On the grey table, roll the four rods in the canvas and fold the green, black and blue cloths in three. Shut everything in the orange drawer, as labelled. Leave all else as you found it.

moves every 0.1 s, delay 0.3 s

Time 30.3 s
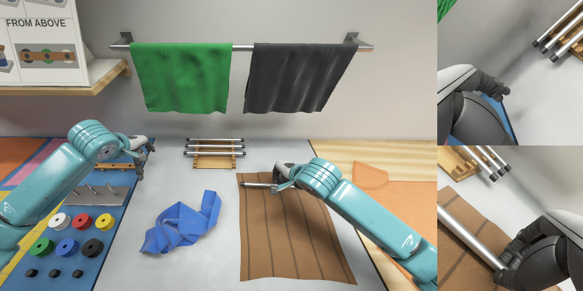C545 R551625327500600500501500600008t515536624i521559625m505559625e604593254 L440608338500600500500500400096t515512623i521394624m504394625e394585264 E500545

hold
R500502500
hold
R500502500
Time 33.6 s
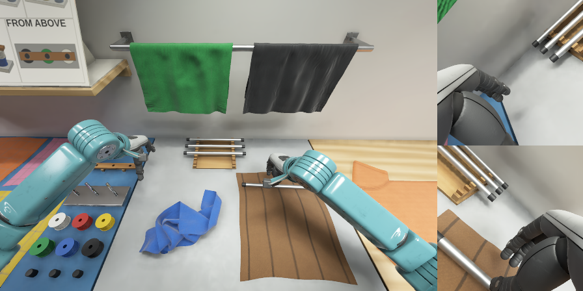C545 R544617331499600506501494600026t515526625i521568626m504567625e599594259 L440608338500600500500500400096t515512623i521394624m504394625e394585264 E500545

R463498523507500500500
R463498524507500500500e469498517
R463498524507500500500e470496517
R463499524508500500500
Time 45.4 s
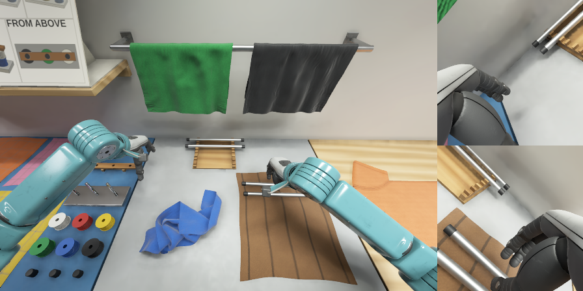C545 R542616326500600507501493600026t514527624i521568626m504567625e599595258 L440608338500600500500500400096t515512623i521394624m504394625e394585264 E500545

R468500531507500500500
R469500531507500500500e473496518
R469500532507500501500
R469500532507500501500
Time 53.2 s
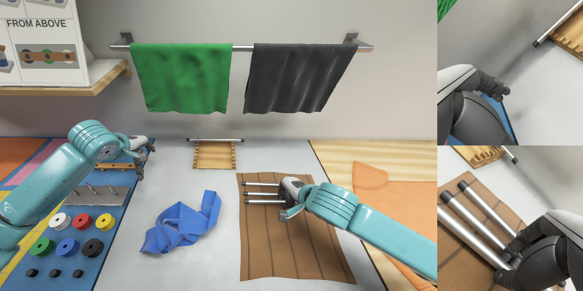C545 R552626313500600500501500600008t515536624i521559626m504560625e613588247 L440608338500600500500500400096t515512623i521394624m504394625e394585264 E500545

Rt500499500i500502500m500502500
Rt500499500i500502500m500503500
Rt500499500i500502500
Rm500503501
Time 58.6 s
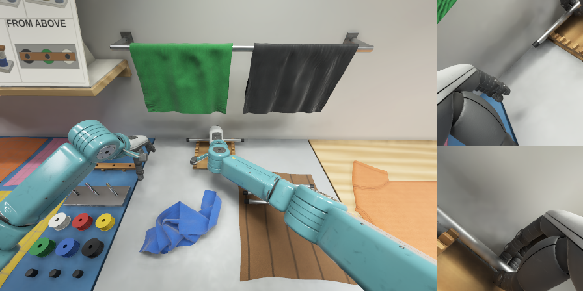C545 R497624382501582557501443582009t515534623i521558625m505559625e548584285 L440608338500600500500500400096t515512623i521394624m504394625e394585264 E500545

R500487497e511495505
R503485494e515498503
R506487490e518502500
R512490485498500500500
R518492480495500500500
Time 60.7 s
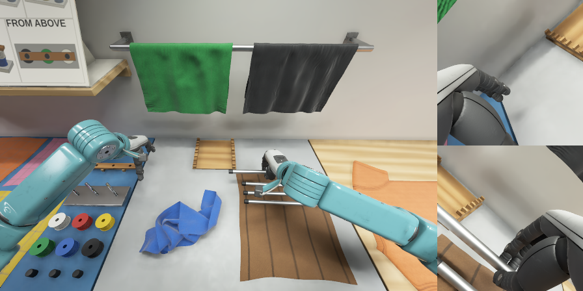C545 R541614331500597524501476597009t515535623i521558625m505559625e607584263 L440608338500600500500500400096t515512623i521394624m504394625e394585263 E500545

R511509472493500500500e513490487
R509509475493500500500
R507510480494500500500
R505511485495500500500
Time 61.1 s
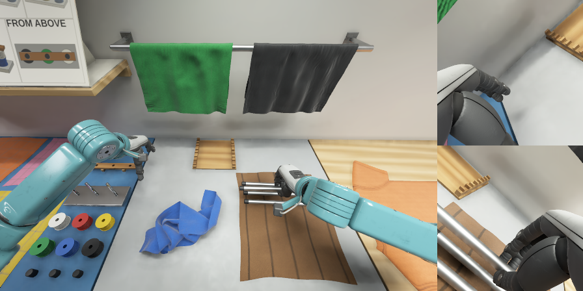C545 R549616316500599514501486599009t515535623i521558625m505559625e616581255 L440608338500600500500500400096t515512623i521394624m504394625e394585264 E500545

R503511491496500500500
R501511495496500500500
R500511498497500500500
R500510499498500500500
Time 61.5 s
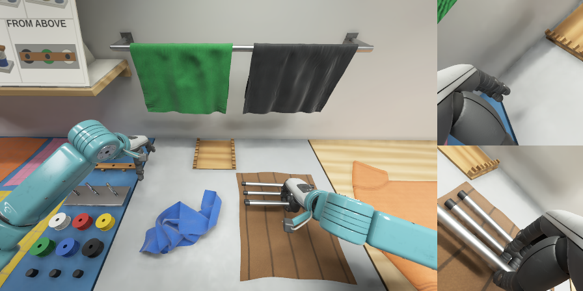C545 R552621307499600505501495600009t515535623i521558625m505559625e620578250 L440608338500600500500500400096t515512623i521394624m504394625e394585264 E500545

R500506499
R500502500
hold
hold
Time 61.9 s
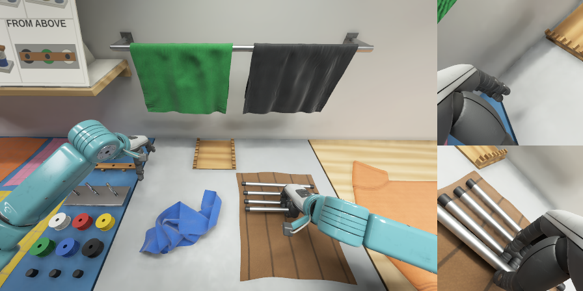C545 R552625306499600501501499600009t515535623i521558625m505559625e619579249 L440608338500600500500500400096t515512623i521394624m504394625e394585263 E500545

R500500502499500500500
R500500504
R500500505
R500500504500500499500i500489496m499494497
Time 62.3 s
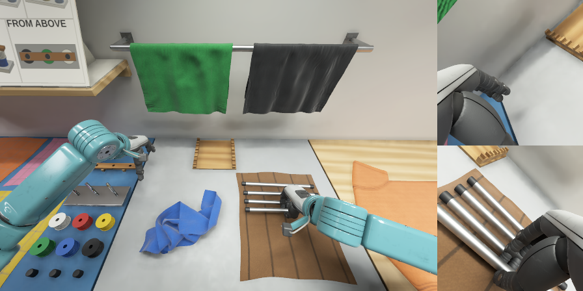C545 R552626306499600501501499600009t516535623i521558625m505559625e619579249 L440608338500600500500500400096t515512623i521394624m504394625e394585264 E500545

R500500504
R500501504
R500500504
R500500504
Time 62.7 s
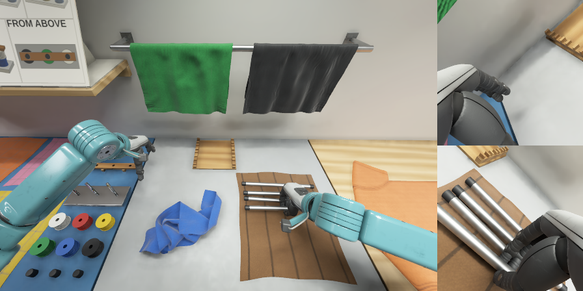C545 R552626307500600500501500600009t516535623i521558625m504559625e619579251 L440608338500600500500500400096t515512623i521394624m504394625e394585264 E500545

R500500505
R500500505
R500500505
R500500504
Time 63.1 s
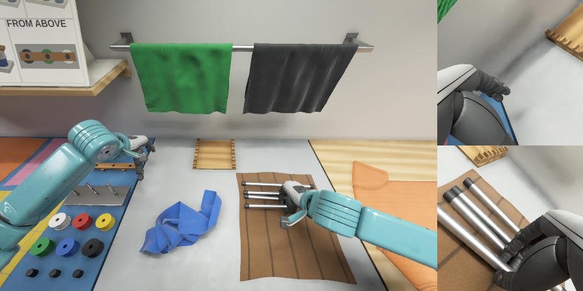C545 R552626309500600500501500600009t516535623i522558625m503558624e618580251 L440608338500600500500500400096t515512623i521394624m504394625e394585264 E500545

R500500504
R500500504
hold
hold
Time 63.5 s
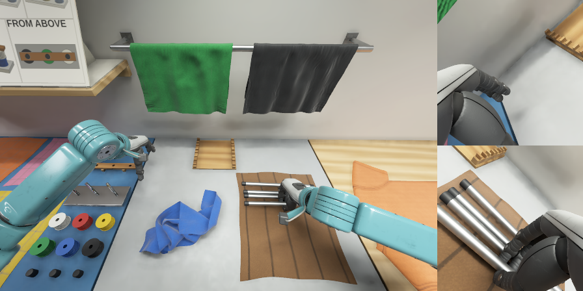C545 R552626311500600500501500600009t516535623i522558625m503558624e617580252 L440608338500600500500500400096t515512623i521394624m504394625e394585264 E500545

hold
R500501500
hold
R500502500
hold
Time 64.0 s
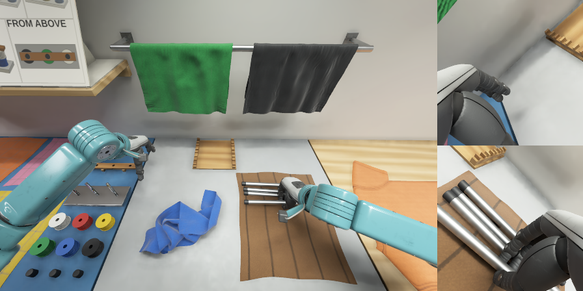C545 R552626312500600500501500600009t516535623i522558625m503558624e617580253 L440608338500600500500500400096t515512623i521394624m504394625e394585264 E500545

R500502499
R500500500
hold
hold
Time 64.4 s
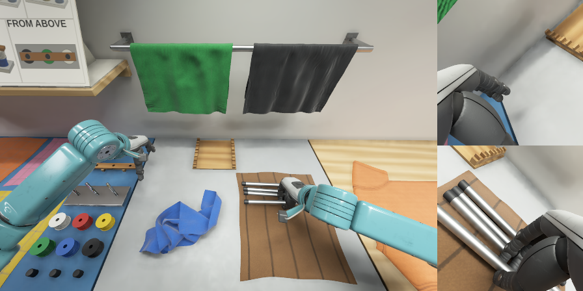C545 R552626312500600500501500600009t516534623i522558625m503558624e617580253 L440608339500600500500500400096t515512623i521394624m504394625e394585264 E500545

Rt501517494m501495498
hold
hold
Rt500510497i499493498m500497499
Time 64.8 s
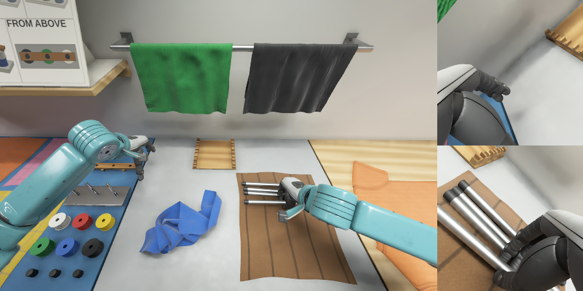C545 R552626312500600500501500600009t516534623i522558625m503558624e617580253 L440608338500600500500500400096t515512623i521394624m504394625e394585264 E500545

Rt500502500i500499500m500499500
Rt500499500i500501500m500501500
Rt500499500i500502500m500502500
Rt500499500m500502500
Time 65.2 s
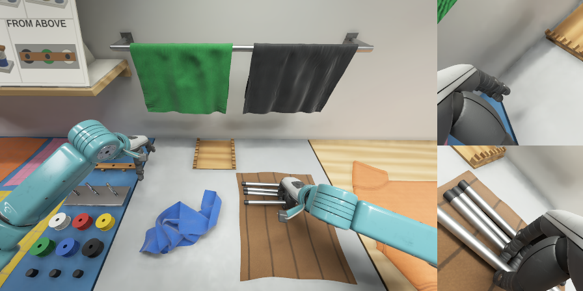C545 R552626312500600500501500600009t515534624i521559625m504559625e617580253 L440608338500600500500500400096t515512623i521394624m504394625e394585264 E500545

hold
Rm500502500
hold
hold
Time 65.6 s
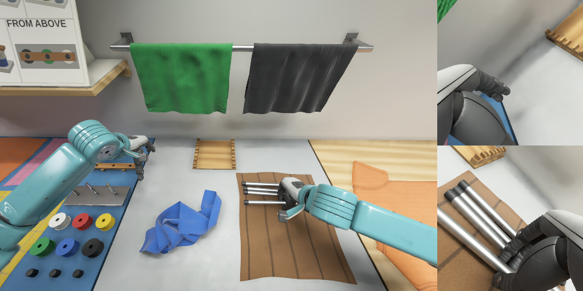C545 R552626312500600500501500600013t515532624i521561625m504560625e617580253 L440608338500600500500500400096t515512623i521394624m504394625e394585264 E500545

R500496500t500500499
R500492499m499501500
R501490500i500501500m500501500
R503489501t500497501i500505500m500504501
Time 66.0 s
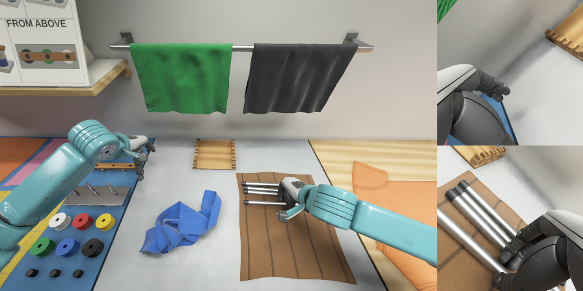C545 R552626312500600500501500600014t515532624i521561625m504561624e617580253 L440608338500600500500500400096t515512623i521394624m504394625e394585264 E500545

R507488502499500501500t500491501i500510500m501509501
R512487503t500488501i500512500m501511501
R519486504
R524484506
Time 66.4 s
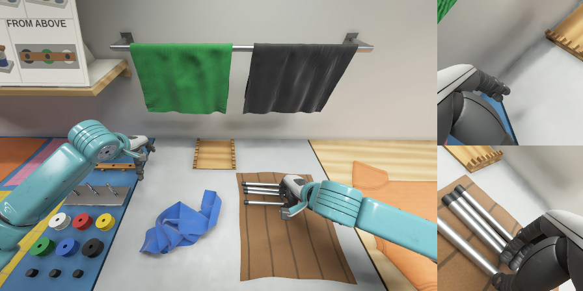C545 R553622312500600500501500600016t515531623i521562625m503563625e618579253 L440608338500600500500500400096t515512623i521394624m504394625e394585264 E500545

R527483507m500502500
R528483507
R529484507
R527485507
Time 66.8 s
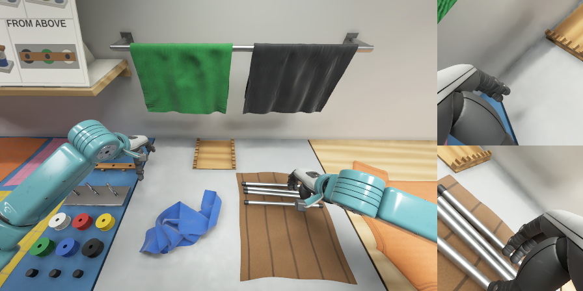C545 R560616314499600499501501600038t515520624i521574625m504573626e623571251 L440608338500600500500500400096t515512623i521394624m504394625e394585264 E500545

R517490504
R506496502
hold
hold
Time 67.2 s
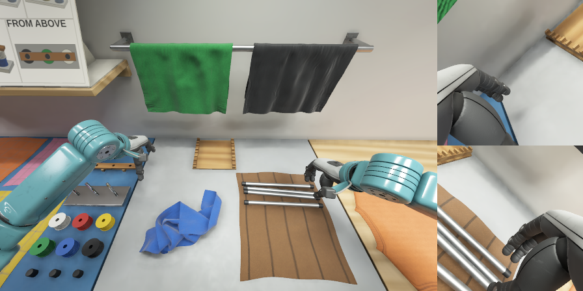C545 R572609317499600499501501600040t515519624i521574625m504575626e629561246 L440608338500600500500500400096t515512623i521394624m504394625e394585264 E500545

hold
R499500500 B500499500
R497500501 B499498500
R496500502 B498496500
R495500502 B498495500
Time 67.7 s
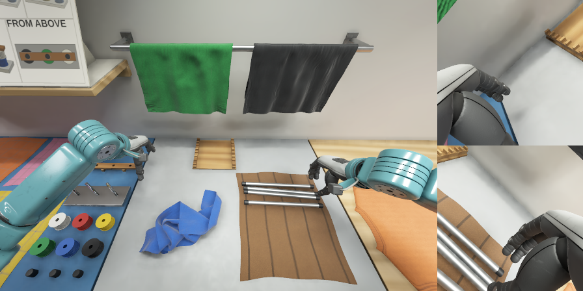C545 R574608317499600499501501600040t515519624i521574625m504575626e630560245 L440608338500600500500500400096t515512623i521394624m504394625e394585264 E500545

R494501502 B497493500
R492501503 B497492500
R491500504 B496491500
R489500505 B496490500
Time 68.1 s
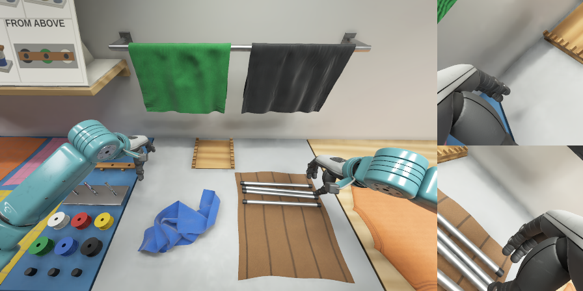C545 R572608318499600499501501600040t515519624i521574625m504575626e629561247 L440608339500600500500500400096t515512623i521394624m504394625e394585264 E500545

R488500505 B495489500
R488500505 B495488500
R486500505 B495487500
R485500506 B495486500
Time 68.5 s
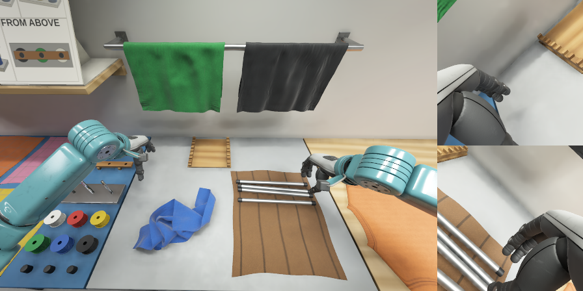C545 R568608320499600499501501600040t515519624i521574625m504575626e627565250 L440608338500600500500500400096t515512623i521394624m504394625e394585264 E500545

R486500506 B494485500
R486500506e490506513 B494485500
R485500506e489505514 B494486500
R484500506 B494486500
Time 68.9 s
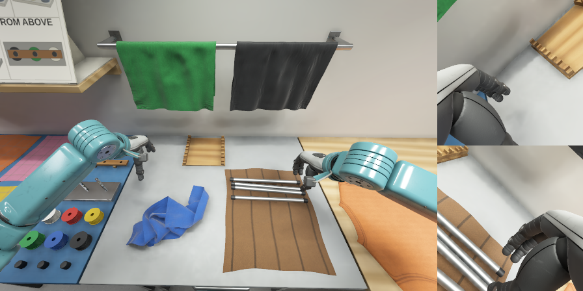C545 R562608322499600499501501600040t515519624i521574625m504575626e622570256 L440608338500600500500500400096t515512623i521394624m504394625e394585264 E500545

R485500506 B494485500
R486500506 B494485500
R486500506 B494486500
R486500506 B495487500
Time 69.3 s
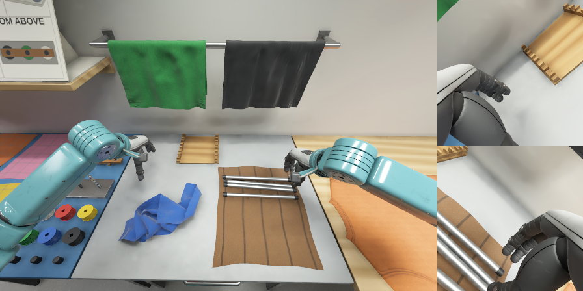C545 R556608325500600499501501600040t515519624i521574625m504575626e617573261 L440608338500600500500500400096t515512623i521394624m504394625e394585263 E500545

R487500505 B495488500
R488500505 B495489500
R489500504 B495489500
R490500504 B496490500
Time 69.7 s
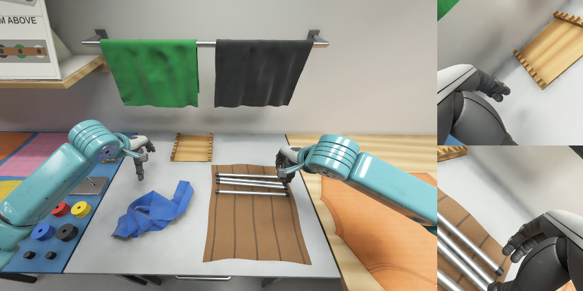C545 R550608327500600499501501600040t515519624i521574625m504575626e612575267 L440608339500600500500500400096t515512623i521394624m504394625e394585264 E500545

R492500504 B497492500
R493500503 B497493500
R494500502 B498494500
R496500501 B498496500
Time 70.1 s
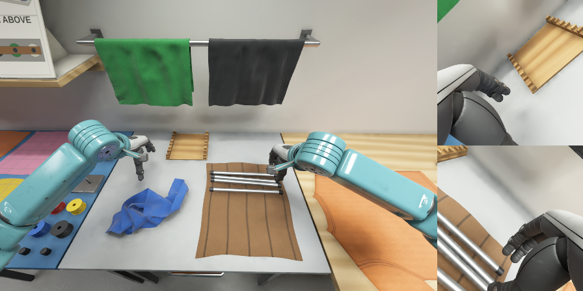C545 R545608329500600499501501600040t515519624i521574625m504575626e607577270 L440608339500600500500500400096t515512623i521394624m504394625e394585264 E500545

R497500501 B499498500
hold
hold
R500500501
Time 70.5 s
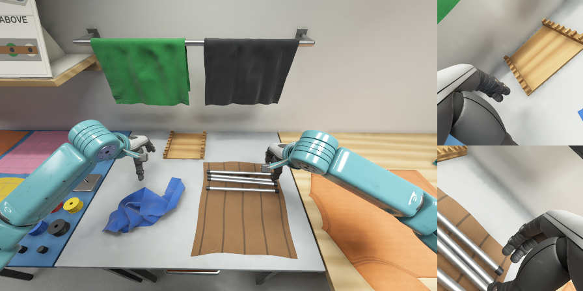C545 R542608330499600499501501600040t515519624i521574625m504575626e605578272 L440608338500600500500500400096t515512623i521394624m504394625e393585264 E500545

hold
hold
R501501503t500502500i500499500m500498500 L506500502t500499500i500501500m500502500
R501501505t500508500i500493500m500492500 L513500504t500493501i500507501m500507500
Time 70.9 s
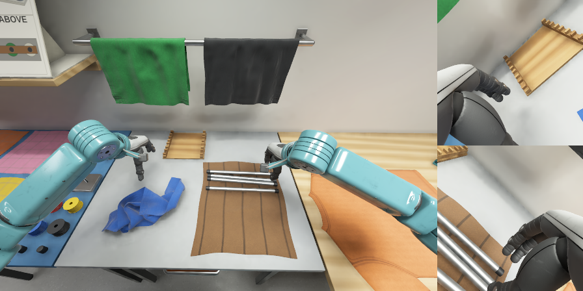C545 R542608330500600499501501600040t515519624i521574625m504575626e605578272 L440608338500600500500500400096t515512623i521394624m504394625e394585264 E500545

R501501506t500512500i500488500m500488500 L515500505t500489501i500512501m500512500
R501501506t500510498i500495499m500497499 L515500504t500485501i500514501m500512500
R501502506t500501500i500499500m500498500 L515501503t500487500i500512500m500512500
R501502507t500502500i500497500m500497500 L515501504t500488500i500511500m500512500
